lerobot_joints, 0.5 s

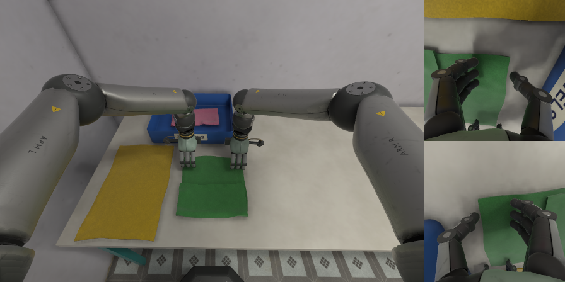R joints 91 15 -116 72 -67 12 -30, 589 -110 30, -6 1 -100, -100 2 6, 56, tips 0 -38 145, 23 37 147, 0 37 146, -23 37 147. L joints 94 10 -124 69 -62 18 -30, 600 98 29, -6 0 -100, 100 -2 -6, 57, tips 0 38 145, 23 -37 146, 0 -37 147, -23 -36 147. Torso joints 741. Base. Head 0 48. Camera 136 0 665, 67 0 -75, 0 -100 0
{"right_j1.pos": 91.5, "right_j2.pos": 14.7, "right_j3.pos": -116.2, "right_j4.pos": 71.7, "right_j5.pos": -67.0, "right_j6.pos": 12.3, "right_j7.pos": -30.3, "right_grip.pos": 45, "right_thumb_x.pos": 0.0, "right_thumb_y.pos": -37.6, "right_thumb_z.pos": 145.5, "right_index_x.pos": 23.0, "right_index_y.pos": 36.6, "right_index_z.pos": 146.7, "right_middle_x.pos": 0.0, "right_middle_y.pos": 36.6, "right_middle_z.pos": 146.5, "right_ring_x.pos": -23.0, "right_ring_y.pos": 36.8, "right_ring_z.pos": 146.6, "left_j1.pos": 94.4, "left_j2.pos": 9.7, "left_j3.pos": -123.6, "left_j4.pos": 68.7, "left_j5.pos": -62.1, "left_j6.pos": 18.3, "left_j7.pos": -30.1, "left_grip.pos": 45, "left_thumb_x.pos": 0.0, "left_thumb_y.pos": 37.9, "left_thumb_z.pos": 144.9, "left_index_x.pos": 23.0, "left_index_y.pos": -36.8, "left_index_z.pos": 146.5, "left_middle_x.pos": 0.0, "left_middle_y.pos": -36.5, "left_middle_z.pos": 146.5, "left_ring_x.pos": -23.0, "left_ring_y.pos": -36.4, "left_ring_z.pos": 146.6, "t1.pos": 740.8, "forward.pos": 0.0, "left.pos": 0.0, "turn_left.pos": 0.0, "pan.pos": -0.1, "tilt.pos": 48.0}

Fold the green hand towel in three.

{"right_j1.pos": 90.2, "right_j2.pos": 14.8, "right_j3.pos": -116.3, "right_j4.pos": 71.7, "right_j5.pos": -66.2, "right_j6.pos": 11.3, "right_j7.pos": -29.8, "right_grip.pos": 36, "right_thumb_x.pos": 0.0, "right_thumb_y.pos": -27.2, "right_thumb_z.pos": 143.6, "right_index_x.pos": 23.0, "right_index_y.pos": 31.2, "right_index_z.pos": 146.2, "right_middle_x.pos": 0.0, "right_middle_y.pos": 31.6, "right_middle_z.pos": 146.0, "right_ring_x.pos": -23.0, "right_ring_y.pos": 31.4, "right_ring_z.pos": 146.1, "left_j1.pos": 93.2, "left_j2.pos": 9.5, "left_j3.pos": -124.0, "left_j4.pos": 68.1, "left_j5.pos": -61.4, "left_j6.pos": 17.7, "left_j7.pos": -30.7, "left_grip.pos": 37, "left_thumb_x.pos": 0.0, "left_thumb_y.pos": 29.5, "left_thumb_z.pos": 143.8, "left_index_x.pos": 23.0, "left_index_y.pos": -32.4, "left_index_z.pos": 146.0, "left_middle_x.pos": 0.0, "left_middle_y.pos": -32.1, "left_middle_z.pos": 146.1, "left_ring_x.pos": -23.0, "left_ring_y.pos": -32.0, "left_ring_z.pos": 146.2, "t1.pos": 740.7, "forward.pos": 0.0, "left.pos": 0.0, "turn_left.pos": 0.0, "pan.pos": -0.1, "tilt.pos": 48.0}
